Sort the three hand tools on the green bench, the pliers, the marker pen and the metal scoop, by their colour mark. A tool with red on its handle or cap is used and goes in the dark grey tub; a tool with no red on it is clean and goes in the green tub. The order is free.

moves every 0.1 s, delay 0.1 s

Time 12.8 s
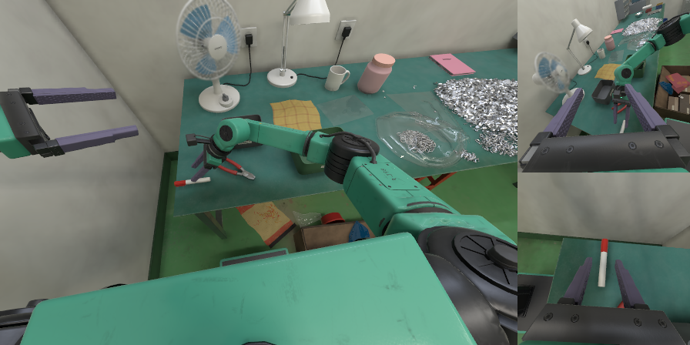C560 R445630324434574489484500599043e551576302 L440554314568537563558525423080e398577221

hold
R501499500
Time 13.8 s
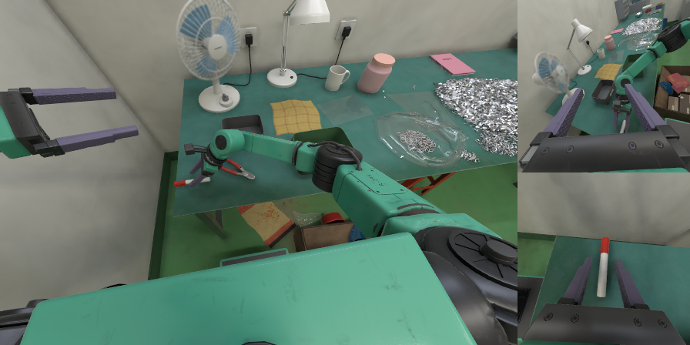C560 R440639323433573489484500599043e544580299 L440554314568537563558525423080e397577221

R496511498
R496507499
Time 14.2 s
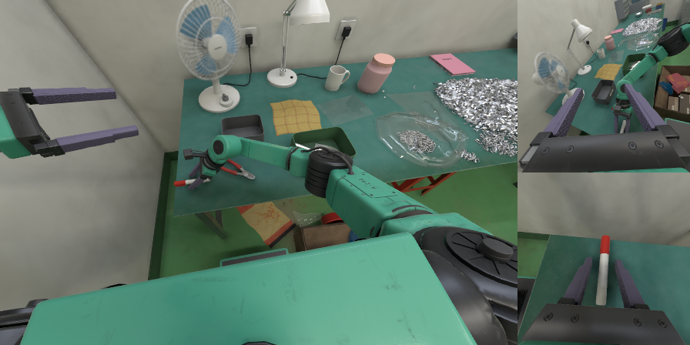C560 R438644323433573489484500599043e540582297 L440554314568537563558525423080e397578221

hold
hold
hold
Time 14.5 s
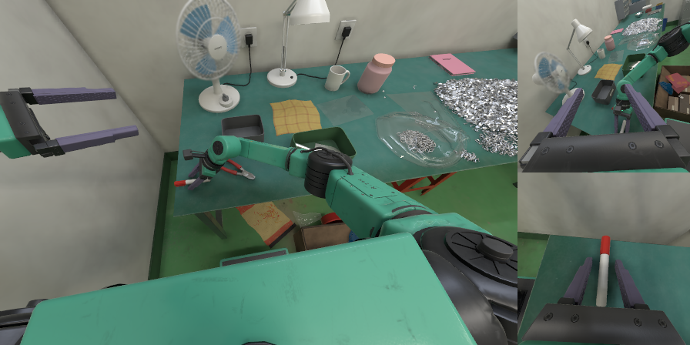C560 R438644323433574489484500599043e540582297 L440554314568537563558525423080e397578221

hold
R501499500
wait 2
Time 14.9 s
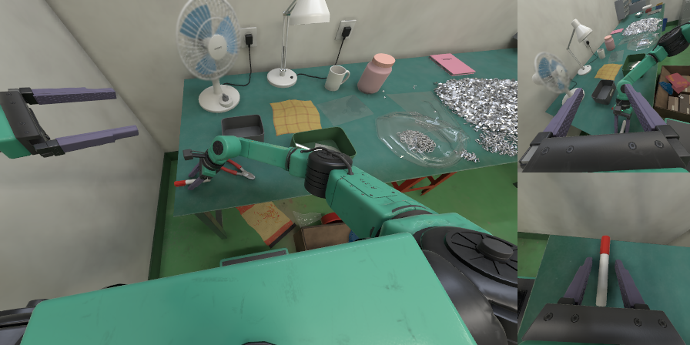C560 R438644323433574489484500599043e540582297 L440554314568537563558525423080e397578221

hold
R501499499500500500460
R501499499500500500460
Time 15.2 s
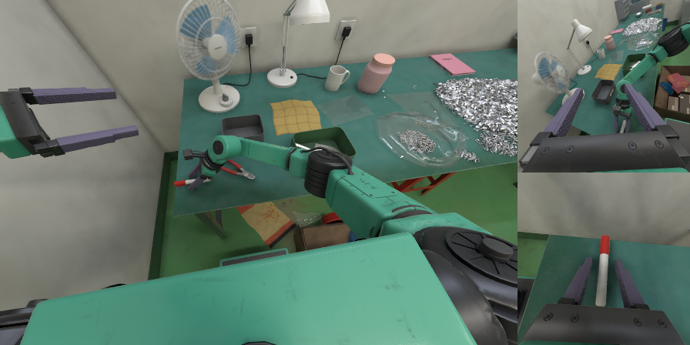C560 R438644323433574489484500599043e540582297 L440554314568537563558525423080e397577221

R501499499500500500460
R501499499500500500484
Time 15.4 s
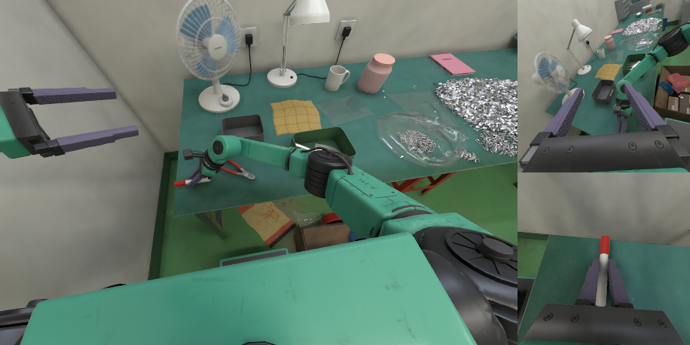C560 R438644323433574489484500599016e540582297 L440554314568537563558525423080e397578221

hold
hold
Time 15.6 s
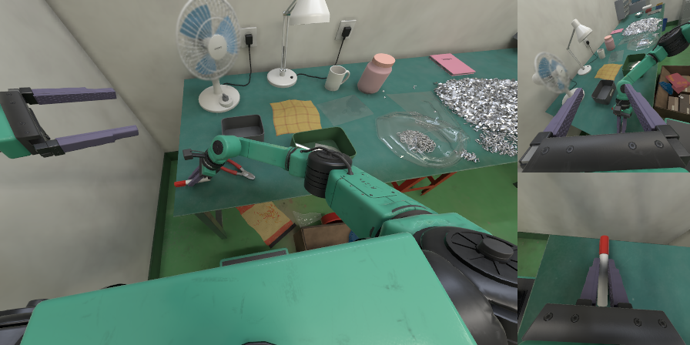C560 R438644323433574489484500599014e540582297 L440554314568537563558525423080e397578221

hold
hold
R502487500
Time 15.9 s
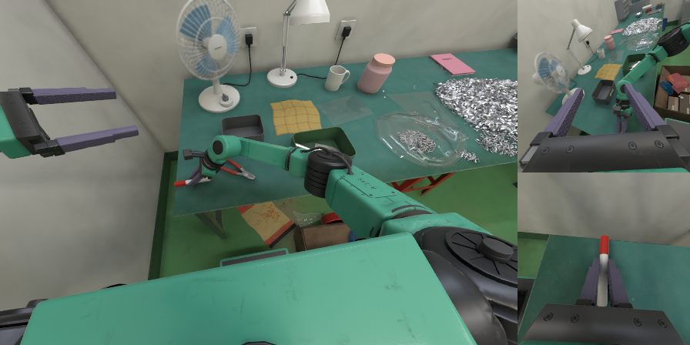C560 R437644323433574489484500599015e540582297 L440554314568537563558525423080e397578221

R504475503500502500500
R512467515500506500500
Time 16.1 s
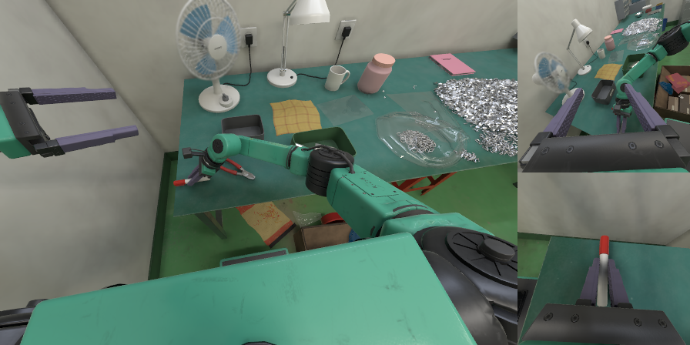C560 R438642323433574489484500599015e540581297 L440554314568537563558525423080e397578221

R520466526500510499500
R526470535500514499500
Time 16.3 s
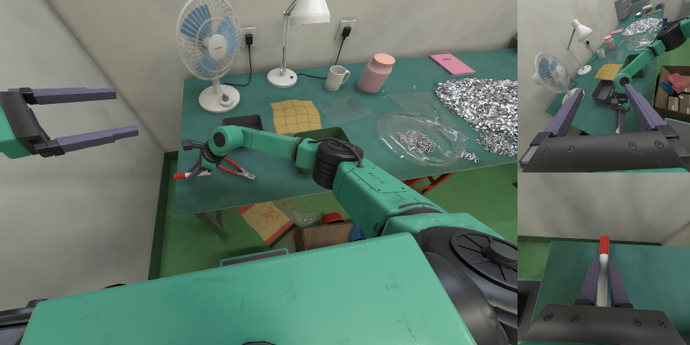C560 R441634328433574494491500600016e544578300 L440554314568536563558525423080e398578221

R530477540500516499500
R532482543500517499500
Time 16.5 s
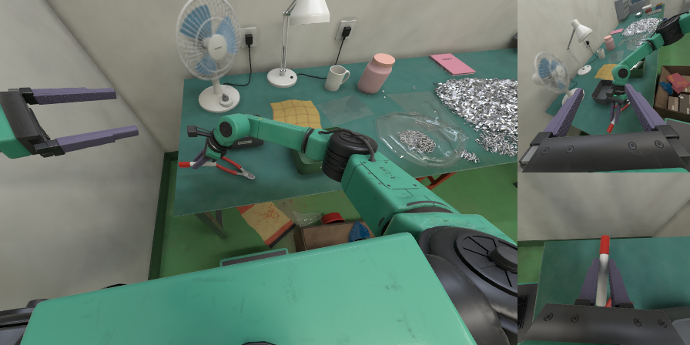C560 R445629333433574499499500600017e549574302 L440554314568537563558525423080e397578221

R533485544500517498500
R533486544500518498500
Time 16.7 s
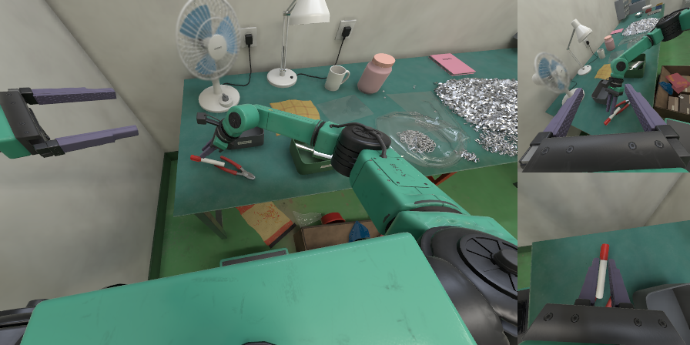C560 R453624345435575509514500599008e554571303 L440554314568537563558525423080e397578221

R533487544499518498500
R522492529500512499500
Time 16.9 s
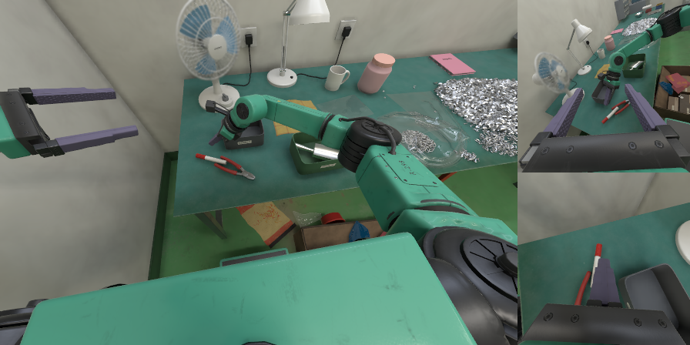C560 R458622352437576516524500597000e557568304 L440554314568537563558525423080e397578221

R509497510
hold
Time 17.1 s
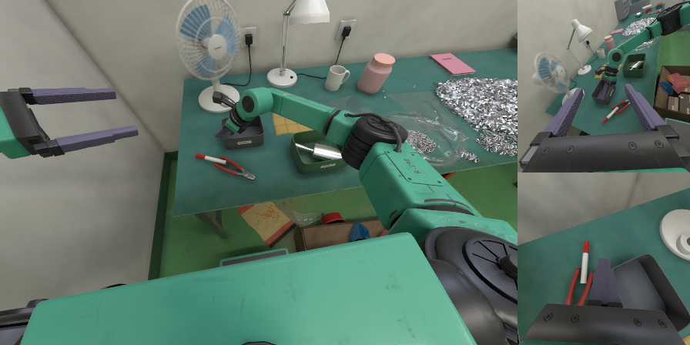C560 R464621360439576522534500594000e558567304 L440554314568537563558525423080e397578220

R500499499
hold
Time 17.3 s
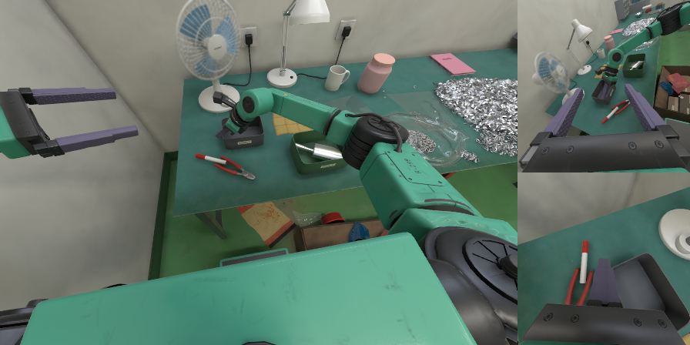C560 R464621360439576522534500594000e559567304 L440554314568537563558525423080e397578221

hold
R501499487500499501540
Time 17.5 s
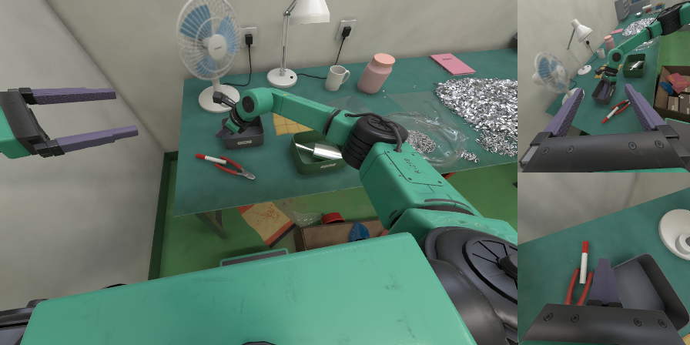C560 R464621360439576522534500594000e558567305 L440554314568537563558525423080e397578221

R500500474501498502540
R495509468501497503540
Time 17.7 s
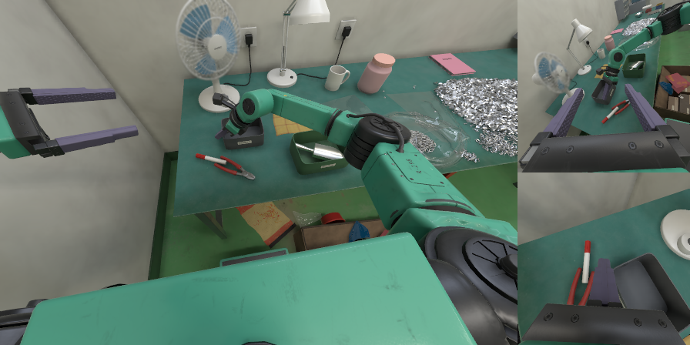C560 R464621356439576522533500594007e560567304 L440554314568537563558525423080e397578220

R490518471501496503521
R488522483500496503500
